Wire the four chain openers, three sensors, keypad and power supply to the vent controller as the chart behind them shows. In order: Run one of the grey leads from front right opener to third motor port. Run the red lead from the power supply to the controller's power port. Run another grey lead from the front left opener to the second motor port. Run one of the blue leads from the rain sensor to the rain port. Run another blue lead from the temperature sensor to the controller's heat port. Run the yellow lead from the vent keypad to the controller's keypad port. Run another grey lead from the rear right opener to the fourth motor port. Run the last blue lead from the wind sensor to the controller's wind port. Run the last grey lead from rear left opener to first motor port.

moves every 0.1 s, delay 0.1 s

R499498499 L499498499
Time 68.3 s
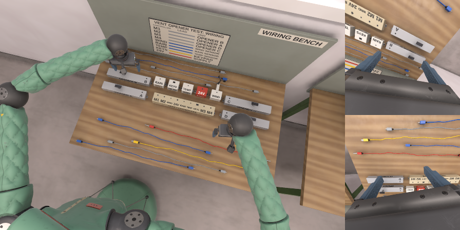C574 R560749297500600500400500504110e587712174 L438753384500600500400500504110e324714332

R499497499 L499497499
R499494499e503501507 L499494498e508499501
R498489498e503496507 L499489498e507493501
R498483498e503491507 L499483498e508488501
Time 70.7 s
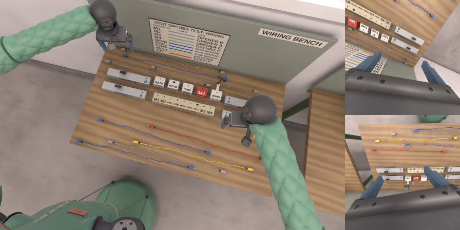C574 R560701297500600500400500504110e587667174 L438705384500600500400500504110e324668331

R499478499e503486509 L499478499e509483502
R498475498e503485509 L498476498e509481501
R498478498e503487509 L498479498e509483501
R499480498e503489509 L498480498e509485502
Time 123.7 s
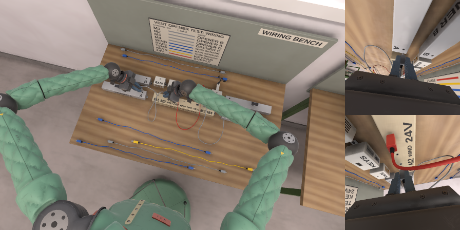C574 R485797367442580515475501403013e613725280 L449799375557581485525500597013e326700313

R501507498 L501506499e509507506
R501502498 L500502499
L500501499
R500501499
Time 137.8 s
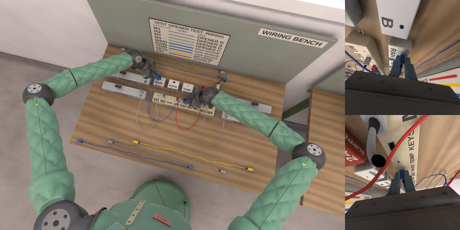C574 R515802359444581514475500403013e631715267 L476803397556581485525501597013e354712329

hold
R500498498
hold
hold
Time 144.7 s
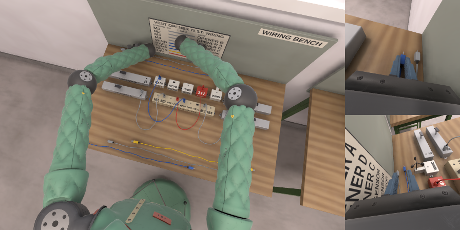C574 R553777407579557480475500403025e559685314 L416812443420557520525500597013e400710343

R485538502 L469486504
R485546501 L463490505
R489545500 L464494505e496508497
R494536498 L471496504e503509498
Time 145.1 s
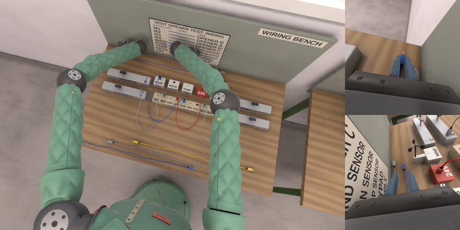C574 R547795408579557479475499403025e549700315 L402809445421558520525500597013e390707342

R497522497 L482496502
R500509497 L492496500
hold
hold
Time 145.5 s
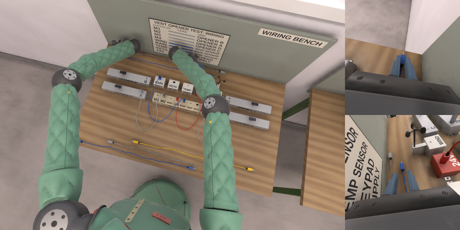C574 R545803409579557479475500403025e542710314 L395808447421557520525500597013e386705341

R501499496 L500498498
hold
hold
hold
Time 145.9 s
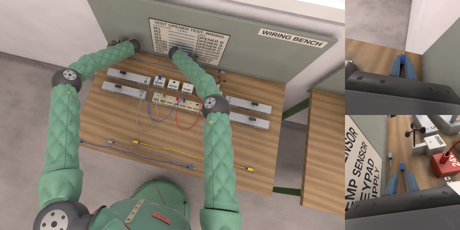C574 R545804408579557480475500403025e542710314 L395808446421557520525500597013e386705341

R508504496e483530495
R515509495e488535493
R523516492500501500500
R525516491
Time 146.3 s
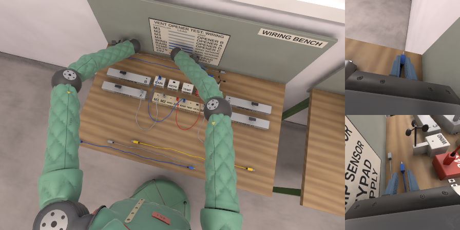C574 R549807408579557479475500403025e545714313 L395808446421557520525500597013e386705341

R521514491
R514508494
R508503495
R504500496
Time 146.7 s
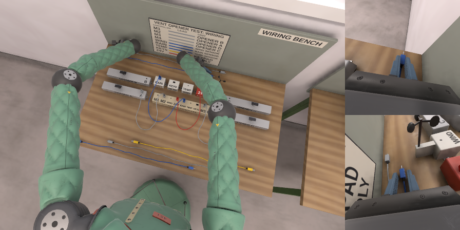C574 R557813406579557479475500403025e549718311 L395808447421557520525500597013e386705341

hold
hold
R501498497500500500475
hold
hold
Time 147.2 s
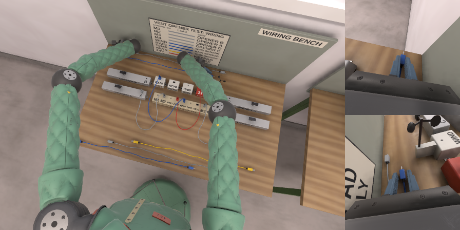C574 R558813406579557479475500403025e550718311 L395808447421557520525500597013e386705341

R500498497
hold
hold
R501499497
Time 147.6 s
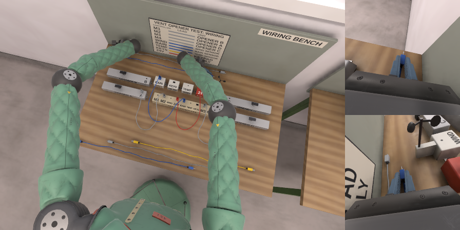C574 R557813406579557479475500403013e550718311 L395808447421557520525500597013e386705341

hold
hold
R500490497 L501489498
R500480497 L502480498
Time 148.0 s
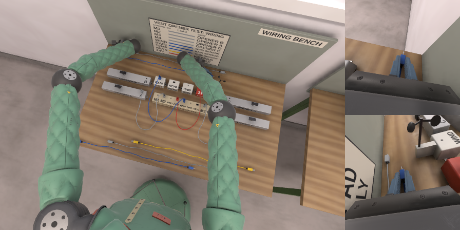C574 R557813406579557479475500403013e549718311 L395808446421557520525500597013e386705341

R500465498501500501500 L503467498500500499500
R500453497501500502500e507476504 L505459496499500498500e499484503
R501445496501500503500e510469505 L506452496499500498500e498480503
R501444495501500503500 L508452495499500497500e498482501
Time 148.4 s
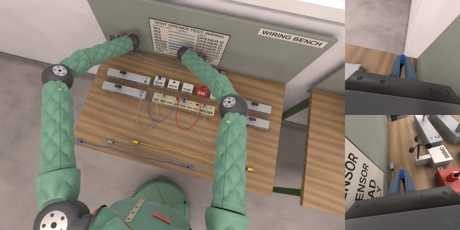C574 R557797406579559480475500403013e559706312 L397794446422559520525500597013e380697341

R502446490500501504500 L509454490499499496500e495483500
R503448484500501504500 L511455483499499496500e494480500
R506452477501501505500 L513456475499500496500
R507453471501501506500 L515455469498500495500
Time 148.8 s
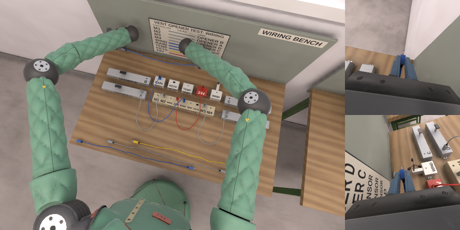C574 R557775401575563481476500403013e573688311 L401775441425563520525500597013e372684340

R508459466501501506500 L515459464498499495500
R508465463501500506500e533478484 L516464460498499494500
R509475458501500507500 L517475456497499493500
R510484453502501507500e535482479 L518484451497499493500e487495494
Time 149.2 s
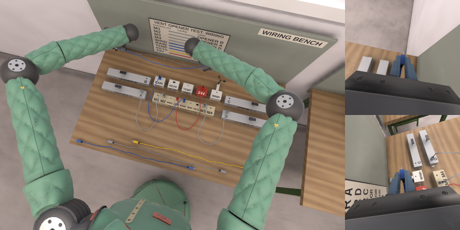C574 R561759386569570483476501403013e593674302 L408759426431570519525499597013e359673335

R511492449502501507500e532480478 L519492447497500493500e487499494
R511494448501501508500e534485475 L520495445497500492500e486502493
R512496446501501509500e538496471 L520497443497499492500e487505494
R512497446501501508500e538501470 L520496445497499493500e491505494
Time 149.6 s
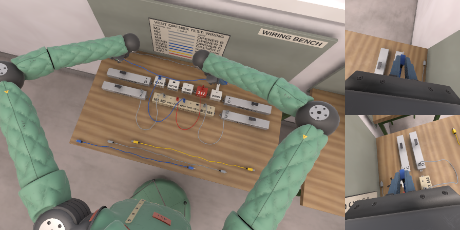C574 R565756365561578485476501403013e611663290 L416756403440578516526500597013e349670330

R511497446501500508500e536502468 L520496445497499493500e490505495
R511497447501500508500e535503467 L520496445498499492500e491505494
R509497448502501508500e533504465 L521498445497500492500e493505497
R506498451502501509500e531506465 L523499446497500491500e496507498
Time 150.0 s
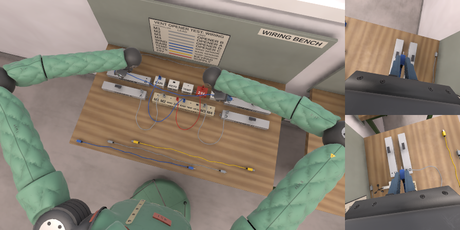C574 R570754343552585488476501403013e629662274 L425754380449585514525500597013e341670325

R499501458502500510500e525509470 L529501451497499490500e501509502
R491505467502500512500e519512476 L535505456496499488500e506511506
R483509476503500514500e516521481 L543509459495500486500e510514508
R477510483504500515500e513526485 L547511463495500485500e513516510
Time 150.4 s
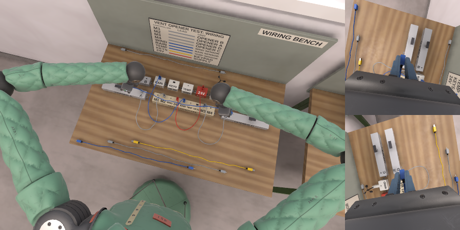C574 R568756326538592491476501403013e641664259 L438755360462592510525500597013e339672324

R474512484504500516500 L549512464495500484500e514516510
R474511486504500516500 L548512467495499484500e516519510
R473512493504500517500e504513494 L549513477495499483500e517521510
R473514502504500517500e504523496 L550515489495500482500e517524510
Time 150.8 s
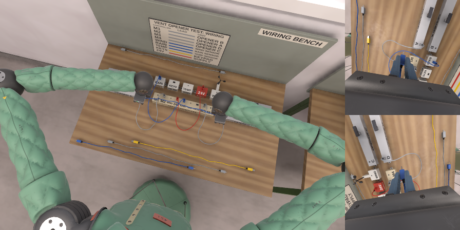C574 R557761320515599497475501403013e647672252 L459761346484599503525501597013e344678327

R472514514505500517500e501527500 L550516505495500482500e519525510
R472518521505500518500e497528504 L551519517495500482500e523528511
R472517527505500519500e496526507 L552518525495500481500e524528510
R473516527505500518500e495528507 L550517527496499481500
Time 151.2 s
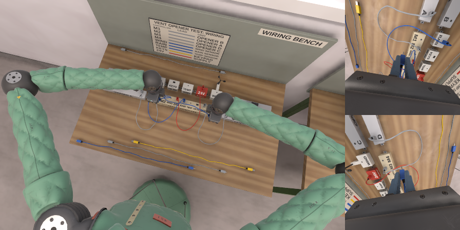C574 R545768327490599503475500403013e648681251 L480768350509599495525502597013e351687331

R474514528506500517500e494527508 L549515529496499481500
R475510528506500517500e492524510 L546512532496500483500
R478505528505500515500 L542507536497500485500
R481502529504500514500 L539505540497499485500
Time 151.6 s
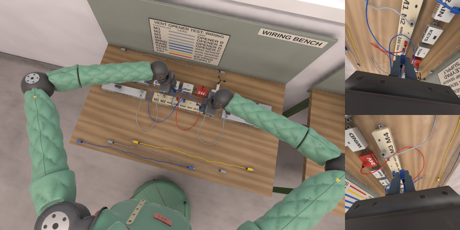C574 R534774339465593509475500403013e646691253 L500774363533594489526502597013e361698335

R482504529504500513500 L537506541497499486500e532528506
R483508528504501512500 L534511540497499487500e535528506
R486517524503501510500 L528519532498499490500
R490525519502500507500 L520527523499499492500
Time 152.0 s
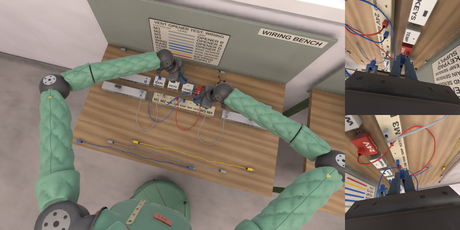C574 R527777352449585514475501403013e643699256 L516777381550585484526503597013e372708337

R494524512502500504500 L511525512500499495500
R496518505 L505520505
R498508501501500501500 L501510501500500499500
hold
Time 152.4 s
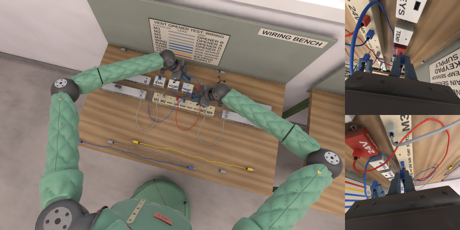C574 R525787356445582515475501403013e640708258 L520788386555582484525502597013e378717337

L499499499
hold
hold
hold
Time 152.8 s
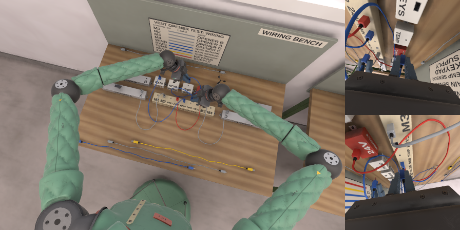C574 R525787356444582515475501403013e639709258 L520788386555582484525502597013e379718337

R498499500
L498498499
hold
hold
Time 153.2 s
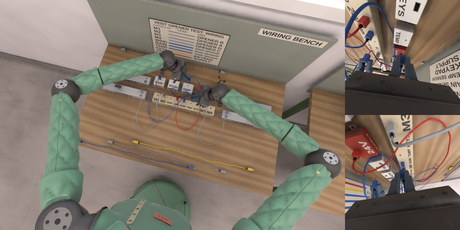C574 R525787357444582515475501403013e639709259 L520788386555582484525502597013e379718337

hold
R499504499 L499505499
R499512499e493508506 L499512499501500499500e509509499
R499519499500501501500e492512506 L499519499e510513498
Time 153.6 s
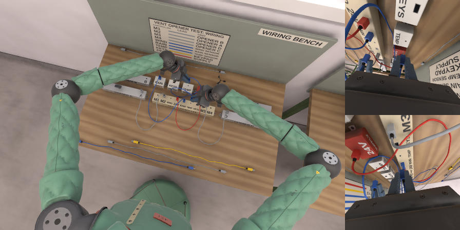C574 R525789357444582515475501403013e639709259 L520790386555582484525502597013e379719336

R499522499 L499522500501500499500e510516497
R499521498 L498521499e510517497
R499513499 L499513500e509512498
R499506498 L499506499
